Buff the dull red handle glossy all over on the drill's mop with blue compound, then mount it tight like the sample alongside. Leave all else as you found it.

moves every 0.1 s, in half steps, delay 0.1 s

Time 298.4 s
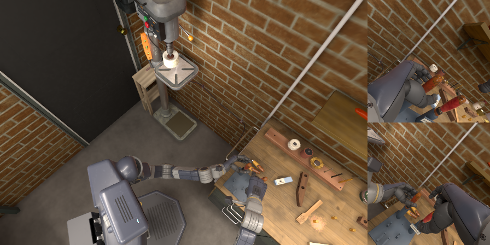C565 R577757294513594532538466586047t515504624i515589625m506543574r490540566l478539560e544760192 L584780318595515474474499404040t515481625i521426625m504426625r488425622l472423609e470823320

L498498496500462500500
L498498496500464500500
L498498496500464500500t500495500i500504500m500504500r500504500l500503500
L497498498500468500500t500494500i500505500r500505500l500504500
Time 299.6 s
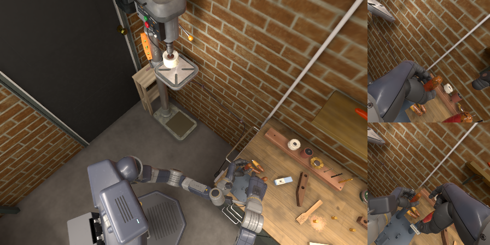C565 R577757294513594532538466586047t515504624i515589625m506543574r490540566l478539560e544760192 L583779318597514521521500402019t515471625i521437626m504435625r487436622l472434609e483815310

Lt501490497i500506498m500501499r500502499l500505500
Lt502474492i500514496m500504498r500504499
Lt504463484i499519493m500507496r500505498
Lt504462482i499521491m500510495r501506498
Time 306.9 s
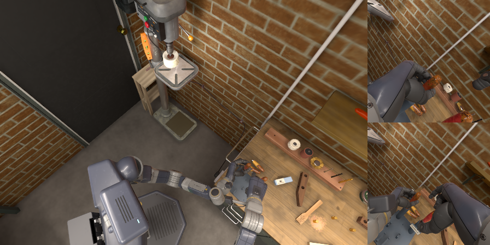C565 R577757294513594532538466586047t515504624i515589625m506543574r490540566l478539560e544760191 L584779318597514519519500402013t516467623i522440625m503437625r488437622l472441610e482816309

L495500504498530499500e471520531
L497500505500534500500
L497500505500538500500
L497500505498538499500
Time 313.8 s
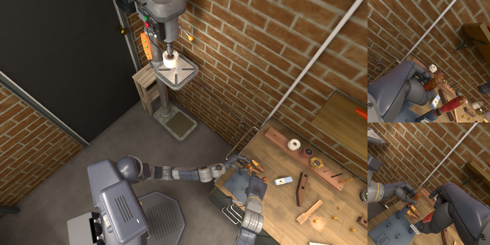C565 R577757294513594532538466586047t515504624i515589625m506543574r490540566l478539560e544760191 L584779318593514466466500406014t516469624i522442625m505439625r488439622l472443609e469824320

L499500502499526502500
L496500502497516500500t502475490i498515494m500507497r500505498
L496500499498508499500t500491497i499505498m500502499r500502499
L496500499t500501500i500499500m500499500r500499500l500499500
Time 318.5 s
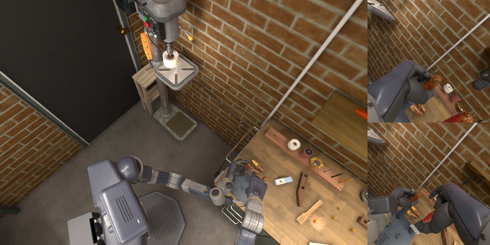C565 R577757294513594532538466586047t515504624i515589625m506543574r490540566l478539560e544760191 L584779318597514521521500402012t516467624i523441625m504438625r488437622l473443609e482817307

L494498501500504500500
L494498501500512500500
L495498504498522499500
L494498505498530499500
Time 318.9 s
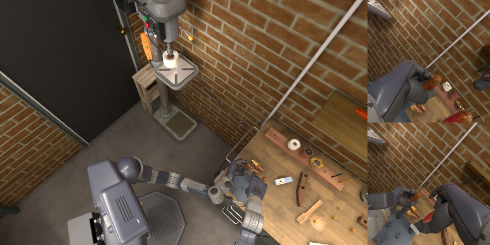C565 R577757293513594532538466586047t515504624i515589625m506543574r490540566l478539560e544760191 L584779318598514515515500401012t516467624i523441625m504438625r488437622l473443609e481818308

L494500505500534500500
L495500507500536500500e467520533
L495500507498538499500
L495500507498538499500
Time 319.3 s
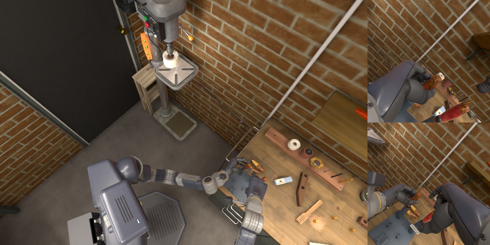C565 R577757293513594532538466586047t515504624i515589625m506543574r490540566l478539560e544760191 L584779318598515490490500401011t516467624i524442625m504439625r488437622l473443609e475822313

L495500507500538500500
L495500507500538500500
L495500504498534499500
L495500504498526499500t502473489i497514494m501508497r500505498
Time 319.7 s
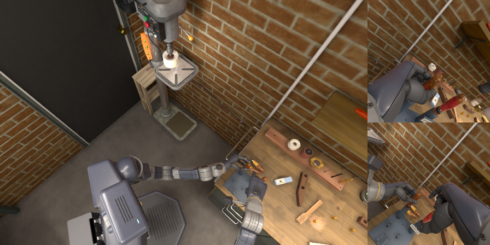C565 R577757293513594532538466586047t515504624i515589625m506543574r490540566l478539560e544760191 L584779318592515464463500407011t516467624i524442625m504439625r488437622l473443609e469824319

L494500505498518499500t500491497i499505498m500503499r500502499
L492498504t500501500i500499500m500499500r500499500l500499500
Lt500503500i501498500m500498500r500498500l500498500
Lt499503500i501497500m500497500r500496500l500497500
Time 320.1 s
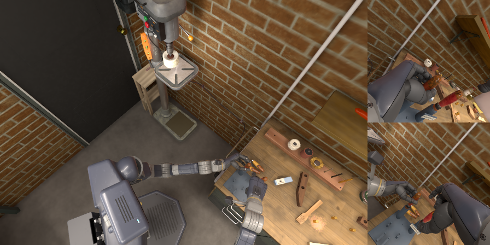C565 R577757294513594532538466586047t515504624i515589625m506543574r490540566l478539560e544760191 L584779317588514455454500411014t517469624i523440625m504438626r488437622l472443609e468824323

Lt500503500i501496500m500496500r500496500l500495500
Lt499511500i499486500m500488500r500489500l500484500
Lt499511500i498486500r500492500l500487500
Lt499507500i497491500m500493500l500489500
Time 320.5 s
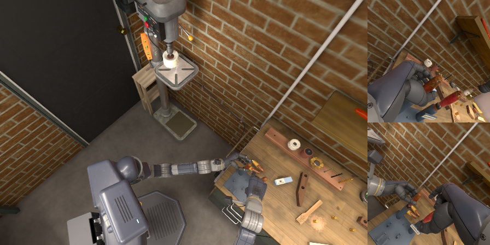C565 R577757294513594532538466586047t515504624i515589625m506543574r490540566l478539560e544760192 L584779318588514454454500411031t516476624i524431625m504429626r488428622l472431610e467824323

Li498498500l500494500
hold
hold
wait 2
L498500499500496500500
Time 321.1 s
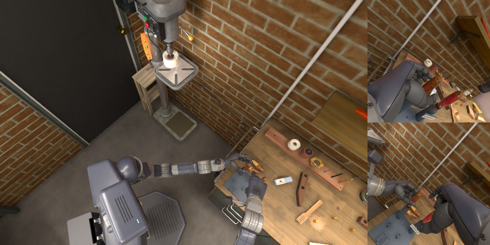C565 R577757294513594532538466586047t515504624i515589625m506543574r490540566l478539560e544760192 L584779318588514454454500411040t515481624i521426625m504425626r488426622l472423609e467824323

L497500498500488500500
L497500498500478500500
L498498496500472500500
L496500495500466500500
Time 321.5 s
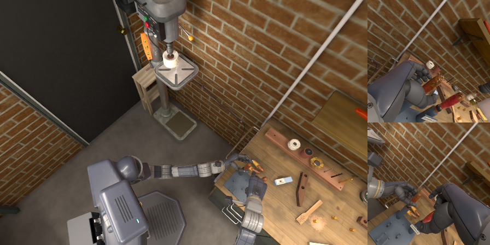C565 R577757294513594532538466586047t515504624i515589625m506543574r490540566l478539560e544760192 L584779318592514462462500408040t515481624i521426625m504425626r488426622l472423609e468824320

L496498495501464498500
L498498496501462498500
L498498496500462500500e534482480
L498498496500462500500
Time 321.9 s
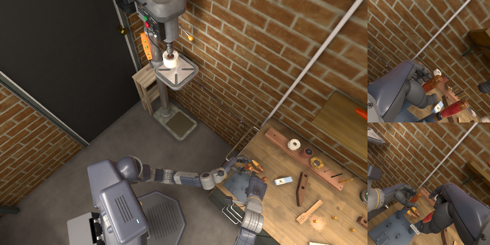C565 R577757294513594532538466586047t515504624i515589625m506543574r490540566l478539560e544760192 L584779318598514487487500401040t515481624i521426625m504425626r488426622l472423609e472823313

L498498496500464500500t500495500i500504500m500505500r500504500l500503500
L496496495500470500500i500505500m500506500r500505500l500504500
L494496498500476500500t500495500i500505500m500506500r500505500l500504500
L494498501500484500500t500496500i500505500m500506500r500505500l500504500
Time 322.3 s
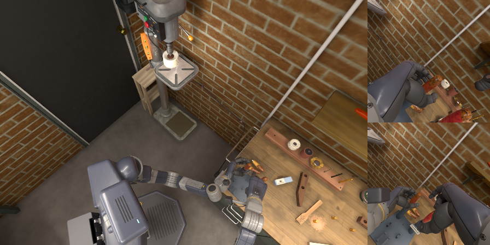C565 R577757294513594532538466586047t515504624i515589625m506543574r490540566l478539560e544760192 L584779318598514513513500401033t515477624i521429625m504429626r488429622l472425609e480819308

L497498500500492500500t500496500i500505500m500506500r500505500l500505500
Lt500496500i500505500m500506500r500505500l500505500
Lt500496500i500505500m500506500r500505500l500505500
Lt500496500i500505500m500506499r500505500l500506500
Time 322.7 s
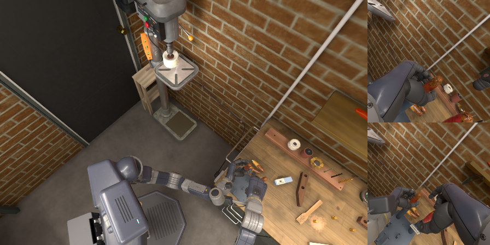C565 R577757294513594532538466586047t515504624i515589625m506543574r490540566l478539560e544760192 L583779318597514521521500402022t515473624i521435625m504436626r488435622l472431609e482817307

Lt500501500i500505500m500501499r500505500l500506500
Li500506500r499500500l500506500
Lt500491498i500504499m500504499r500502499l500507500
Lt502474492i499510496m500508497r500503499
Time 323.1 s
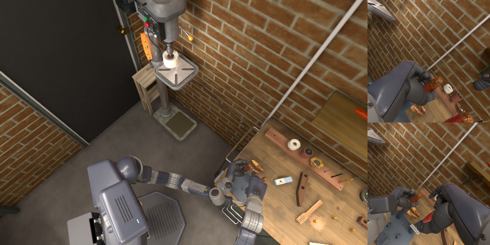C565 R577757294513594532538466586047t515504624i515589625m506543574r490540566l478539560e544760192 L583779318597514521521500402020t515474625i521440626m504438626r487439622l472438609e482817307

Lt504461484i499517492m501512496r501505498
Lt505459480i498521490m501513494r501506498
Li498522490m501514494r501507498
Ll501501500
